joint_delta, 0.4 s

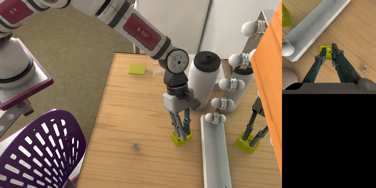R joints 58 53 4 79 -47 40 -102, 616 -626 846, -17 -47 -87, -98 17 10, 16. Torso joints 357. Camera 301 -792 1486, 39 47 -79, 75 -66 -2

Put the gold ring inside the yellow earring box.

R498508496499497493506498
